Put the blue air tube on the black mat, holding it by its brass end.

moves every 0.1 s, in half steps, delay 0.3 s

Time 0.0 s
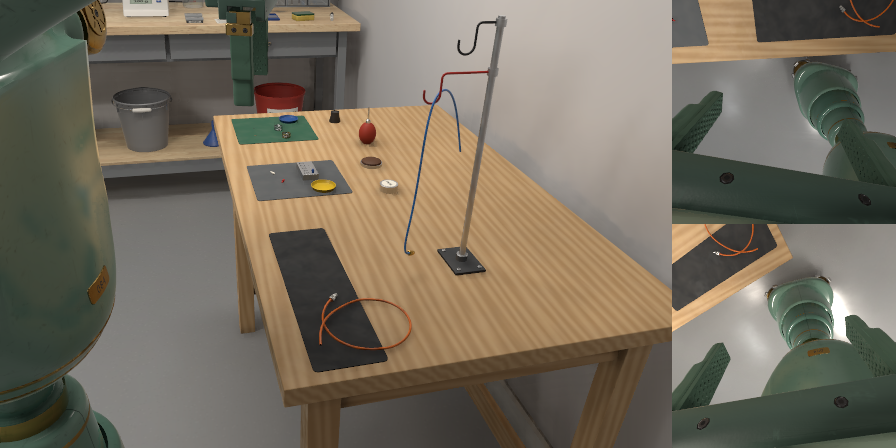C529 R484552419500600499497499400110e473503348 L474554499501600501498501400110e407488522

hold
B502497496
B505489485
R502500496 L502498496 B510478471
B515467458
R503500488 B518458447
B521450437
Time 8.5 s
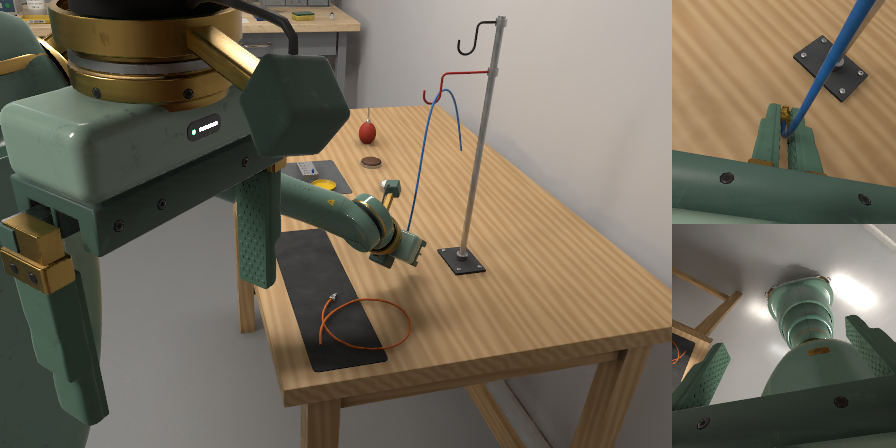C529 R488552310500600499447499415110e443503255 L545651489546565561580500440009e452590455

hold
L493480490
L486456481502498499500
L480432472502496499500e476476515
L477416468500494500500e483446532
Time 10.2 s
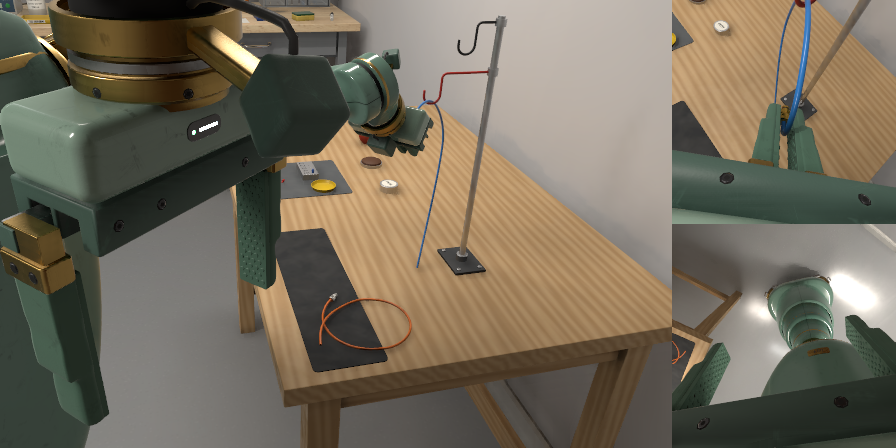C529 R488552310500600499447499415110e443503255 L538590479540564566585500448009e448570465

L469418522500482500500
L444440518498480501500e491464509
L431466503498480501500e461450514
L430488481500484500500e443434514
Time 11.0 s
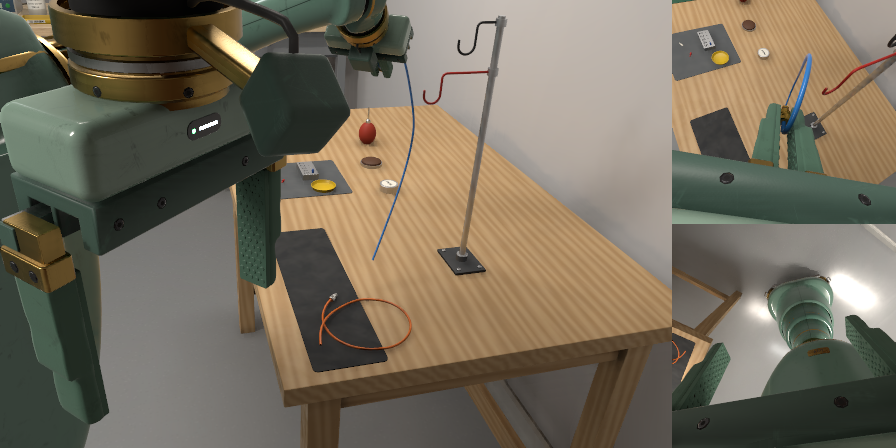C529 R488552310500600499447499415110e443502255 L522562482526564572594499467009e449555469

L474504457e491426491
L480502465e495436489
L484502474e499454488
L489502481e499466491
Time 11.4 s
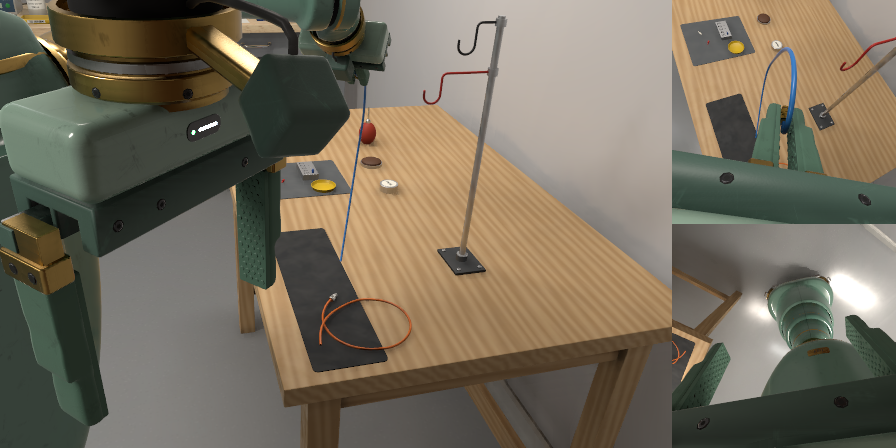C529 R488552310500600499447499415110e443503255 L514562469522564574596499471009e442533468

L494500492500500500500e501482494
Le500494497
L500500500
hold
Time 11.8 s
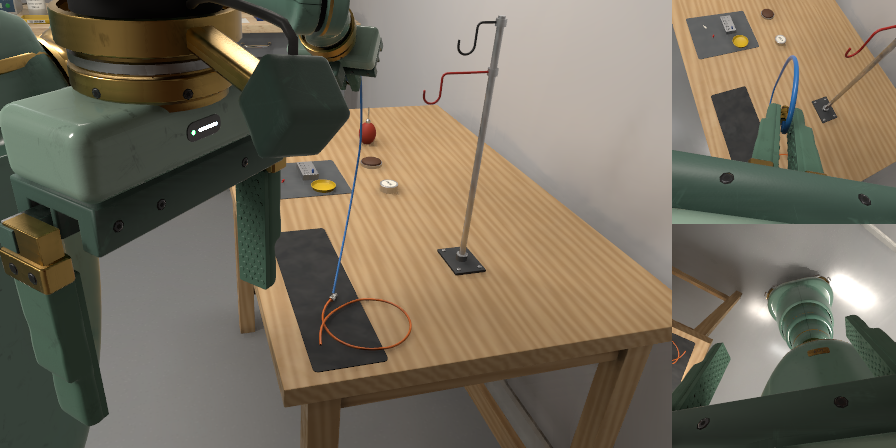C529 R488552310500600499447499415110e443503255 L511562465522564574596500472009e441525466

hold
hold
hold
hold
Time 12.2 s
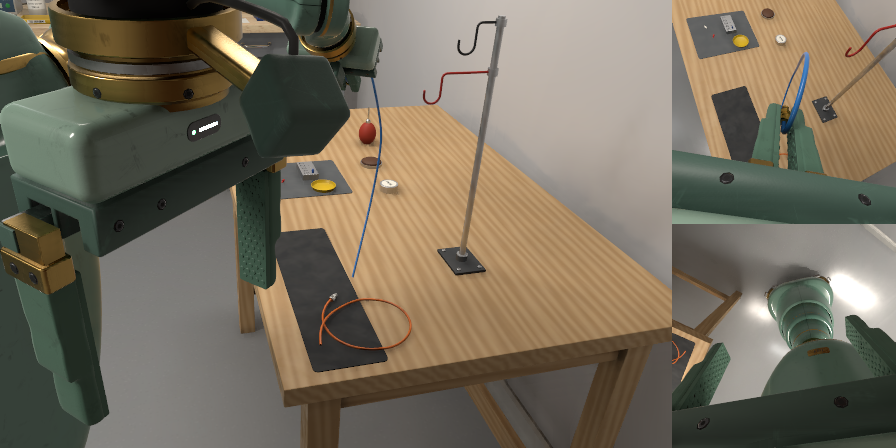C529 R488552310500600499447499415110e443503255 L512562465522564574596500472009e441525466

hold
hold
hold
hold
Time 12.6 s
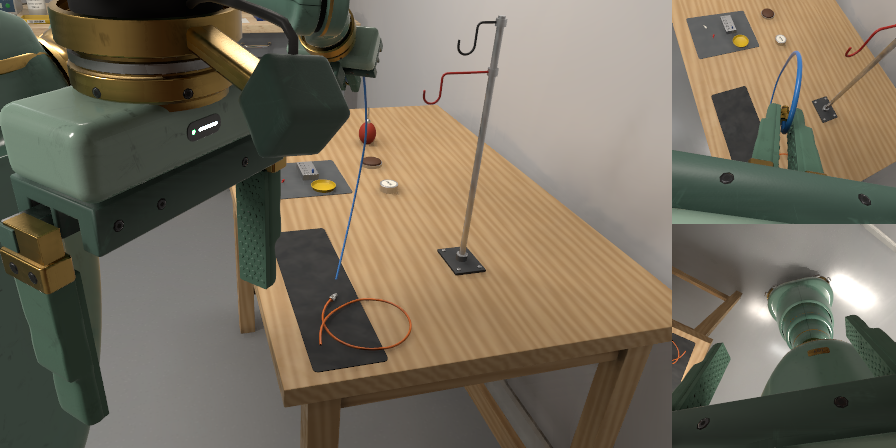C529 R488552310500600499447499415110e443503255 L512562465522564574596500471009e441525466

hold
hold
hold
hold
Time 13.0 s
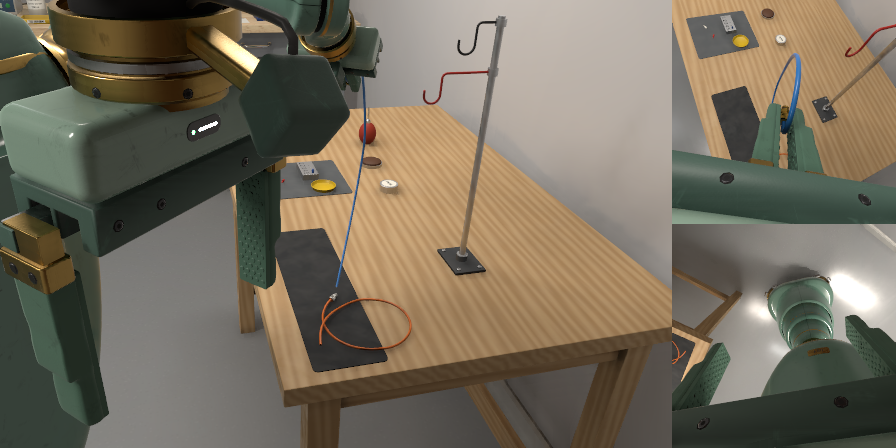C529 R488552310500600499447499415110e443503255 L512562465522564574596500471009e441525466

hold
hold
hold
hold
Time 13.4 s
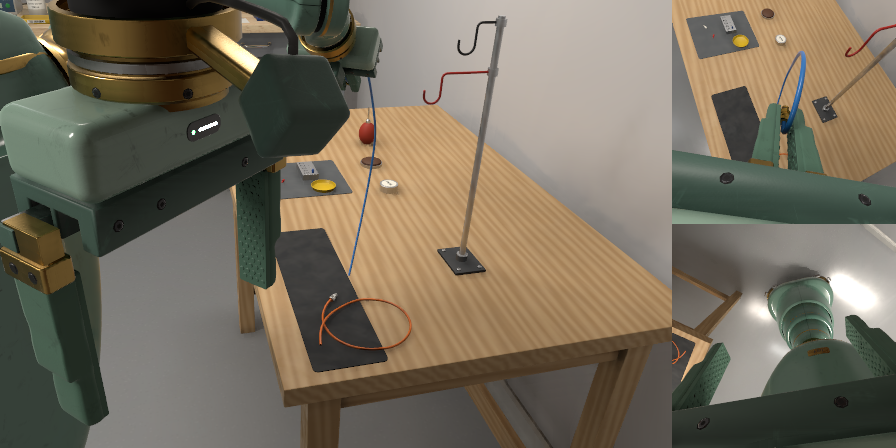C529 R488552310500600499447499415110e443503255 L512562465522564574596500471009e441525466

hold
hold
hold
hold
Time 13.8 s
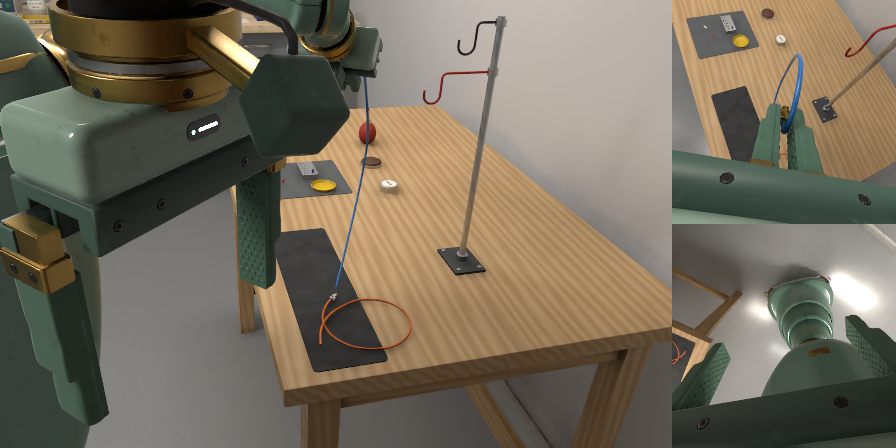C529 R488552310500600499447499415110e443503255 L512562465522564574596500471009e441525466

hold
hold
hold
hold
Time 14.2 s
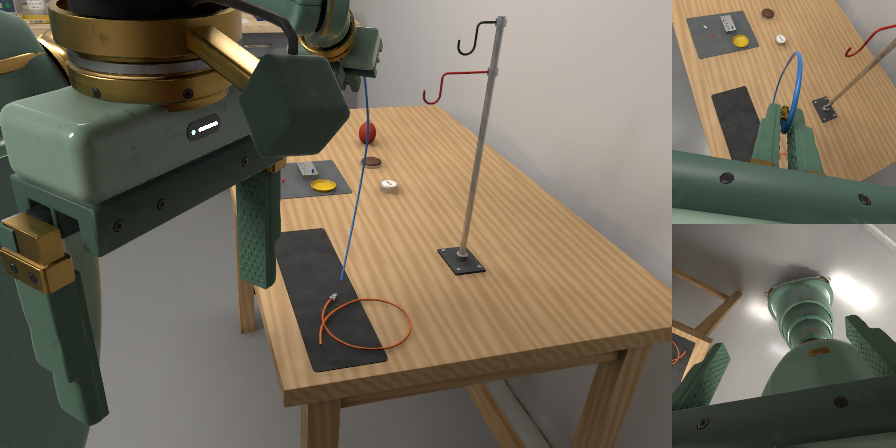C529 R488552310500600499447499415110e443503255 L512562465522564574596500471009e441525466

hold
hold
hold
hold
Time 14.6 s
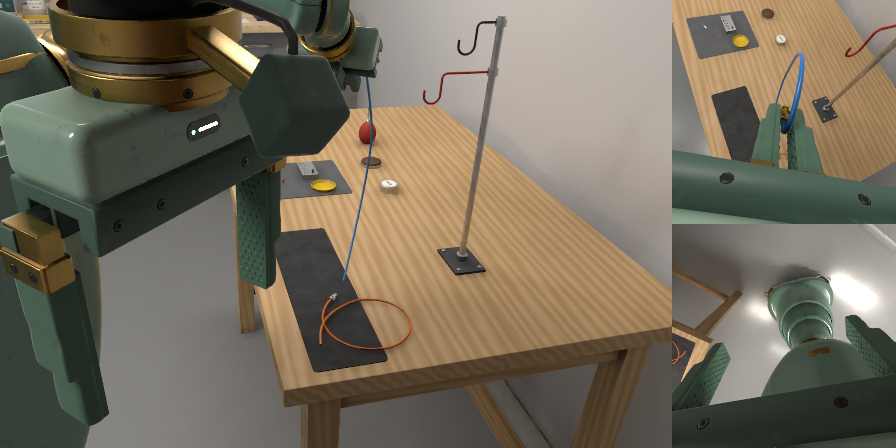C529 R488552310500600499447499415110e443503255 L512562465522564574596500471009e441525466

hold
hold
hold
hold
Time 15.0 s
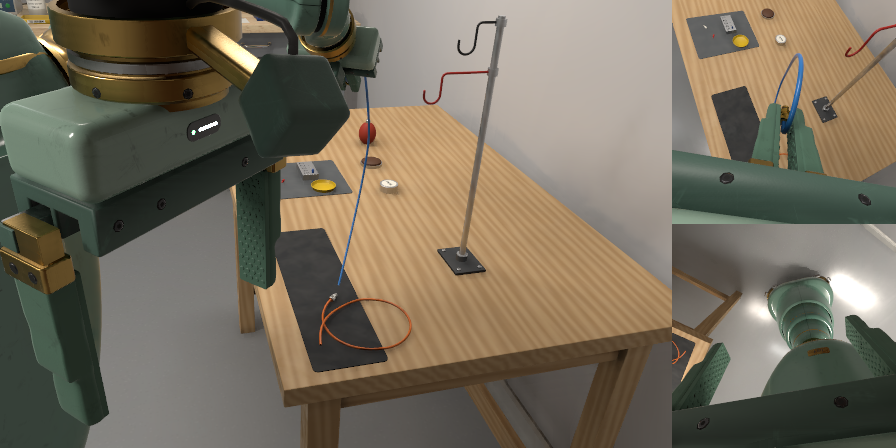C529 R488552310500600499447499415110e443503255 L512562465522564574596500471009e441525466

hold
L499516498498500501500
L499538498497500502500e506518505
L498562501494498505500e509532509
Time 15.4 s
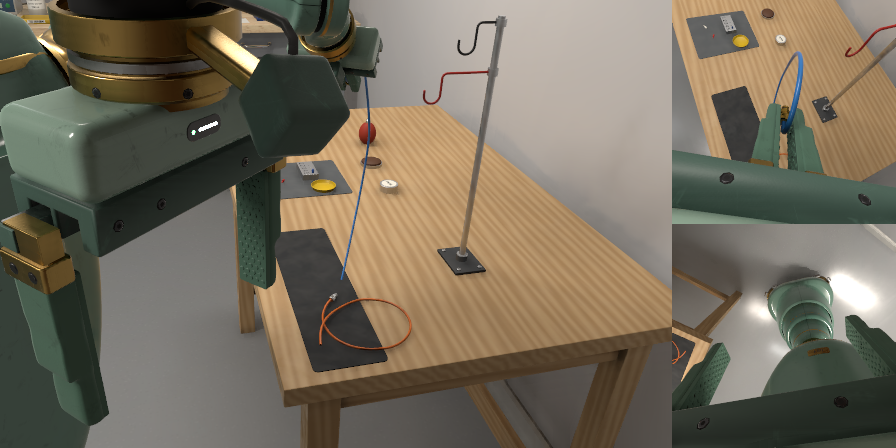C529 R488552310500600499447499415110e443503255 L512562465522564574596500471009e441525466

L498578501491498504500e506536508
L498588501488498501500e500542507
L500588503484496499500e497546507
L499592508479494495500e484554504
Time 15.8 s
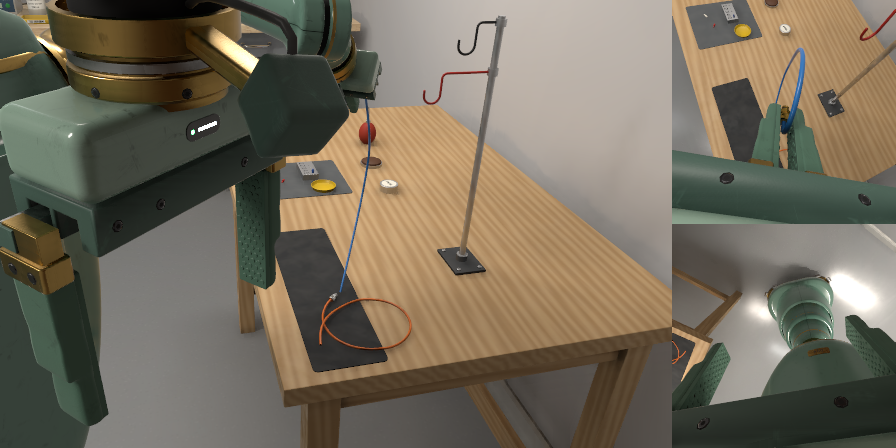C529 R488552310500600499447499415110e443503255 L511572465520567572596501473009e442528467

L499592516475492489500e466560500
L500584520471492484500e448560496
L500576520470492482500e446564490
L500576517469494481500e443554486
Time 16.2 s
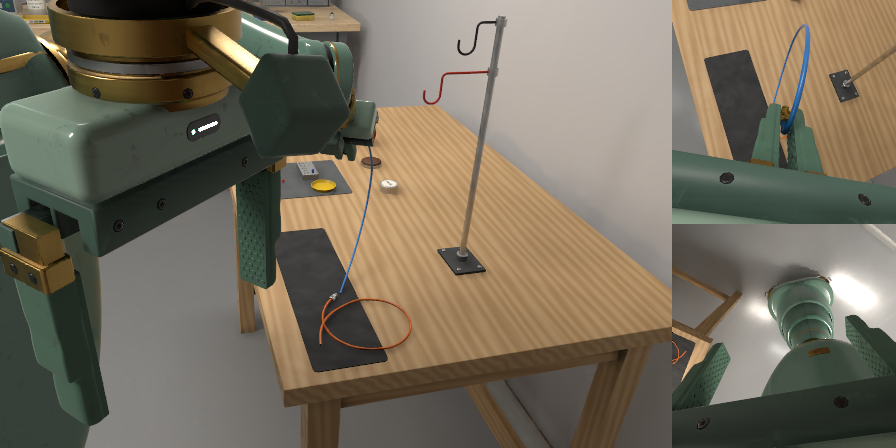C529 R488552310500600499447499415110e443503255 L512593467519575563597496477009e442538469

L502576513469496478500e451530486
L503578510472500478500e463504490
L502580506475504479500e473496493
L501582502476506478500e484496494
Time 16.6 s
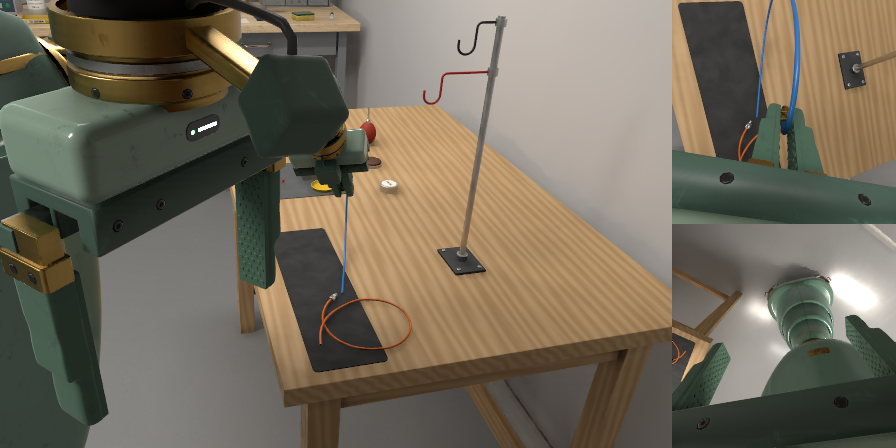C529 R488552310500600499447499415110e443503255 L512613471528585544596476486009e429552466

L500578500478506479500e488500497
L498578501479506481500e496508498
L500576500480508480500e503508500
L499576498479508478500e508514501
